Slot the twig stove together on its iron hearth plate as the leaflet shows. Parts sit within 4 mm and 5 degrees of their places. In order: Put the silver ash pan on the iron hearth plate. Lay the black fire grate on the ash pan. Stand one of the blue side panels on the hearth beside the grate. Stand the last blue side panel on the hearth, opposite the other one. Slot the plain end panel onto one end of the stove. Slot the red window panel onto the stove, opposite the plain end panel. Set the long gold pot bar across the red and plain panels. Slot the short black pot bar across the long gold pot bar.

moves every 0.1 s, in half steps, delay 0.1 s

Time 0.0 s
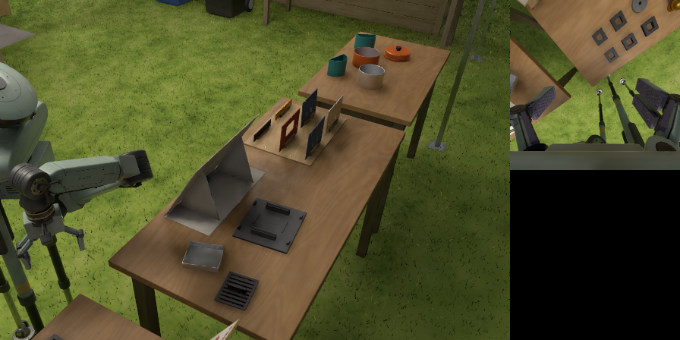C537 R378739467503600499409502459120e417719537

hold
R500496500
R500484500e500484500
R500468500e500466500
R498454499e500456500
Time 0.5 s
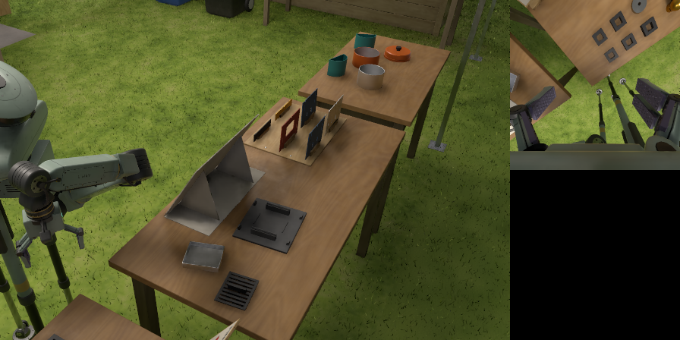C537 R378736467503600499409502459120e417717537

R500448500e496452499
R500450500e496454499
R500458500e500460500
R500462500e500462500
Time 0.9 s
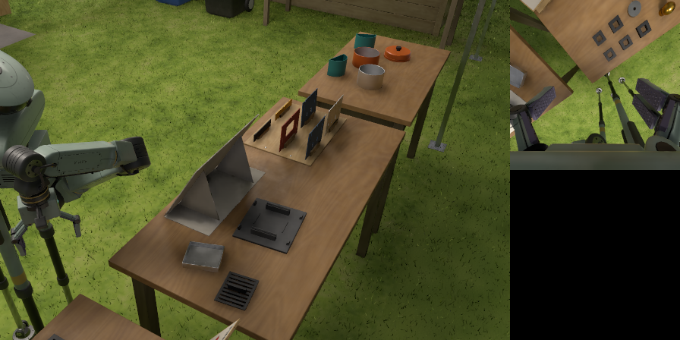C537 R378725467503600499409502459120e416707537

R500464500e502462501
R500462500e502460501
R500462500e502460501
R500474500e504468501
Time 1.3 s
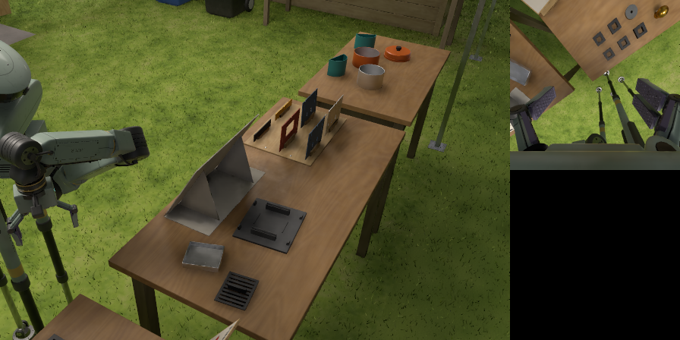C537 R378716467503600499409502459120e417698537

Re504484501
hold
hold
hold
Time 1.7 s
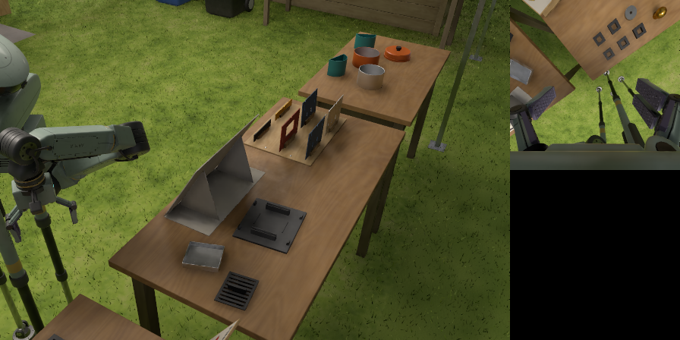C537 R378715467503600499409502459120e417694537

R500498500
R503500503500496500500
R517506515498480499500
R531516530496460499500
R544530542495446496500
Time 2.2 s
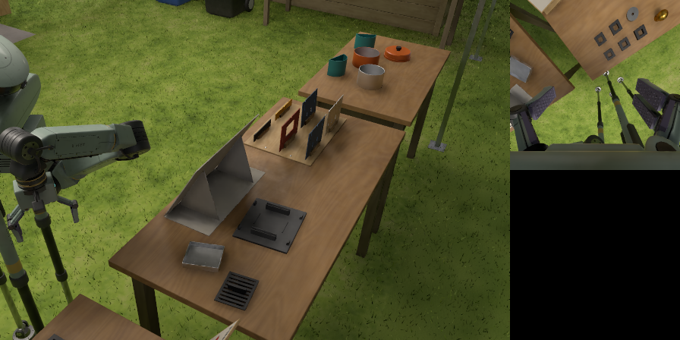C537 R379715468503600499412502453120e418694540

R552542546495436496500
R553548548497432497500e505508585
R553550548497434495500e500508579
R557550549498434493500e494504579
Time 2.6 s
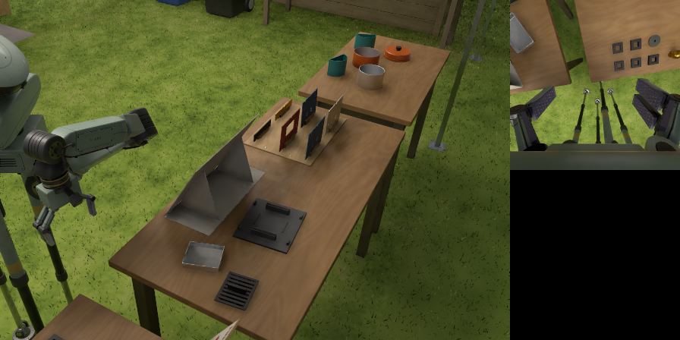C537 R390724478507600497442502419120e419695557

R560550552498434493500e488504578
R565552556498436493500
R571550557498440491500
R579548560501448490500
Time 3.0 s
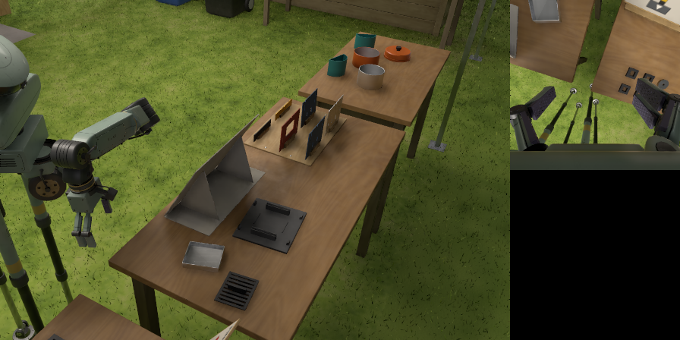C537 R403735490512599500488501401120e417696575

R585544559501456488500
R588538556501470488500e489522553
R589534554501484488500
R592538551501496488500
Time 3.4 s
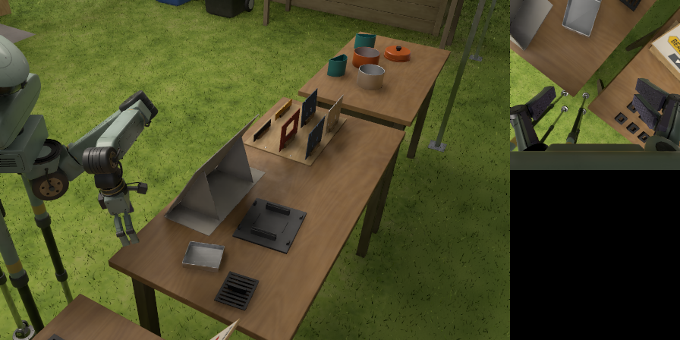C537 R424746504520598506523501403120e413701591

R591540546503506488500
R592546543503516488500
R589552540501524488500
R586558535499530487500
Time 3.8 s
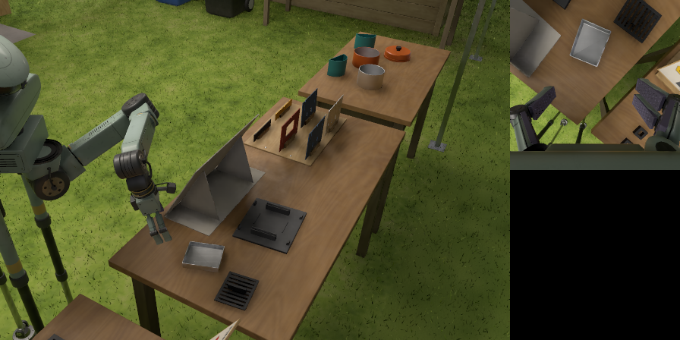C537 R442754513527596506520501402120e412707598

R584562532499536487500
R579568529499536487500
R572572525499532487500
R551566517500524492500
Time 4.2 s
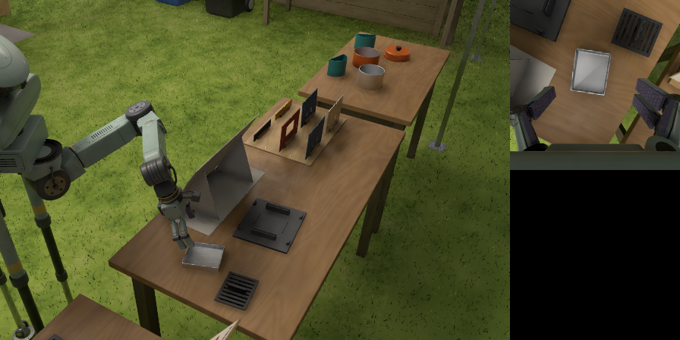C537 R460768521535594498496500400120e411720607

R529556508499516496500
R512530501
R502508499501502498500
hold
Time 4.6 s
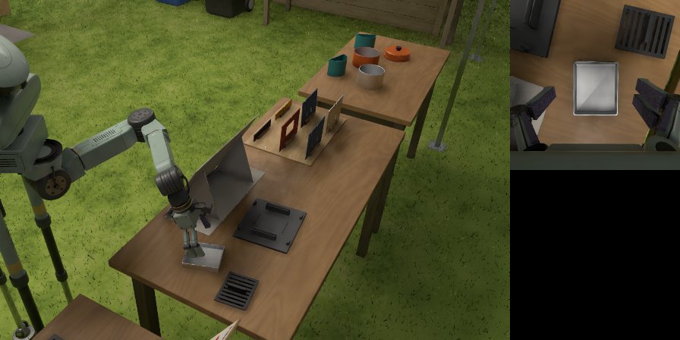C537 R468780523538592494484500401120e410728611

hold
R498522499
R498544499
R498552499
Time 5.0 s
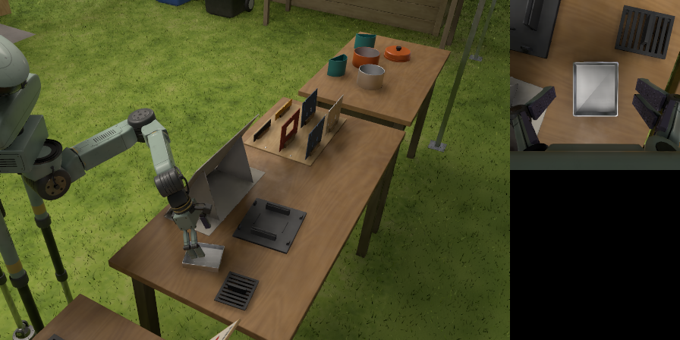C537 R467781523539592494484500401120e410728611

R498546499e504530501
R499538498
R500530500
R500516500
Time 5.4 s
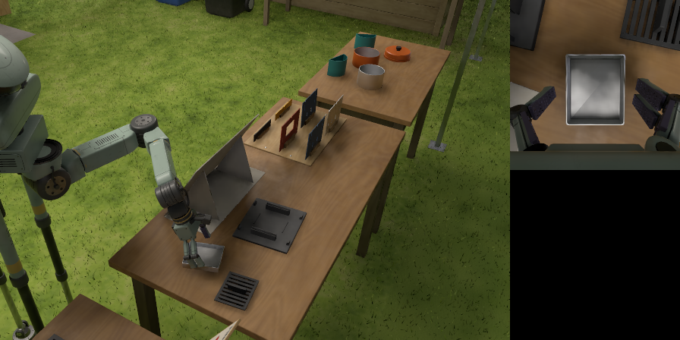C537 R467793523539592494484500401120e411735611

hold
hold
R500498500500500500470
hold
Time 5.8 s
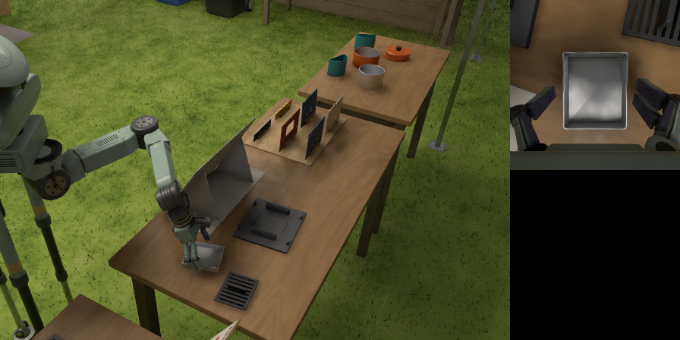C537 R467794523539592494484500401120e411735611

hold
hold
hold
hold
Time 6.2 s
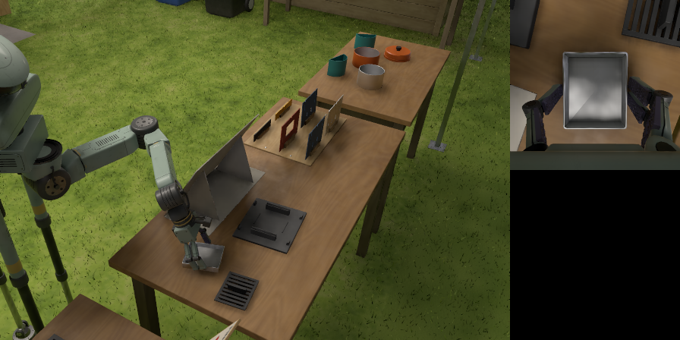C537 R467794523539592494484500401100e411735611

R500496500
R500470500
R500440500
R502414499
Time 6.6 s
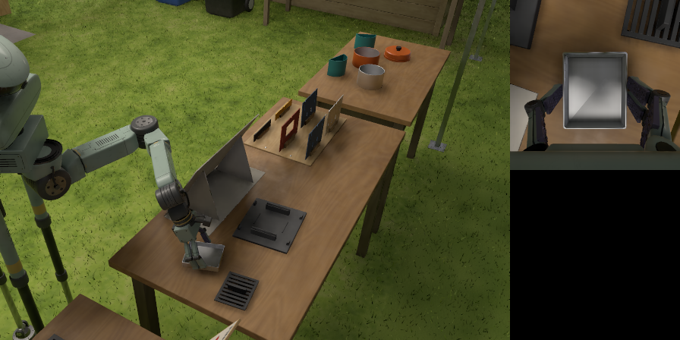C537 R467791523539592494484500401100e411734611

R507402496
R512400493
R514400494
R512400493
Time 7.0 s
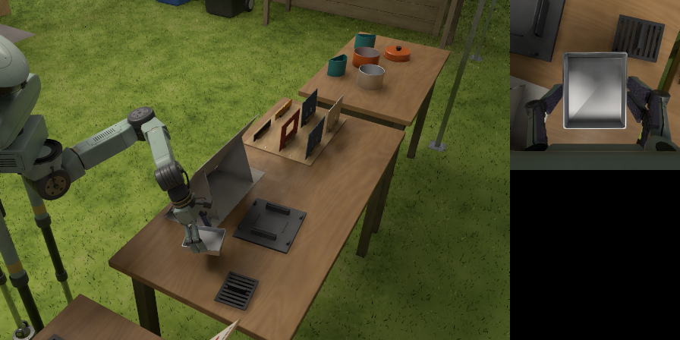C537 R469771522538592494484500401100e411724609

R515398492
R515400492
R513406491
R510422494
